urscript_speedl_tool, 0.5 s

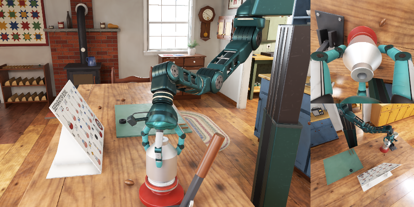R 21 374 667, 1 100 0, 16 0 99, 87, tips 0 -52 152, 45 26 152, -45 26 152. Base. Camera 525, 0 31 95, 100 0 0

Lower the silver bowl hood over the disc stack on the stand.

speedl(in_tool([-0.001, -0.001, 0.036, -0.01, 0.01, 0.00]), a=5)
rq_move(130)
set_thumb([0.000, 0.000, 0.000])
set_index([0.000, 0.000, 0.000])
set_middle([0.000, 0.000, 0.000])
set_base([0.000, 0.000, 0.000])
